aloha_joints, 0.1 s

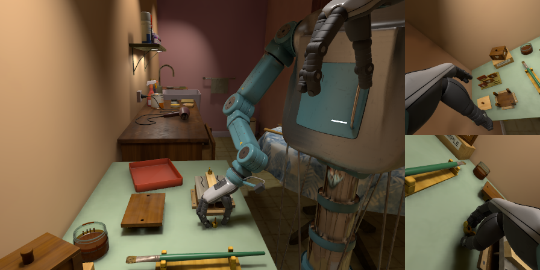R joints 34 20 -80 85 -2 -78 100, 409 -110 815, 0 0 -100, 92 -39 1, 34, tips 15 20 124, 24 70 126, 6 69 125. L joints 68 51 -39 124 60 -106 53, 444 247 1254, 0 0 -100, -100 0 0, 96, tips 15 12 123, 21 -106 124, 4 -106 125. Torso joints 452. Base. Camera 766 469 1279, -46 -85 -28, -88 47 1
[1.187, 0.887, -0.678, 2.172, 1.044, -1.846, 0.919, 1.00, 0.015, 0.012, 0.123, 0.021, -0.106, 0.124, 0.004, -0.106, 0.125, 0.586, 0.354, -1.392, 1.489, -0.043, -1.364, 1.739, 0.36, 0.015, 0.020, 0.124, 0.024, 0.070, 0.126, 0.006, 0.069, 0.125, 0.452, 0.000, 0.000, 0.000]

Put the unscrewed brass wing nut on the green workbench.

[1.188, 0.887, -0.678, 2.171, 1.044, -1.846, 0.919, 1.00, 0.015, 0.012, 0.123, 0.021, -0.106, 0.124, 0.004, -0.106, 0.125, 0.587, 0.355, -1.391, 1.494, -0.040, -1.368, 1.736, 0.32, 0.015, 0.024, 0.124, 0.024, 0.069, 0.125, 0.006, 0.069, 0.126, 0.452, 0.000, 0.000, 0.000]
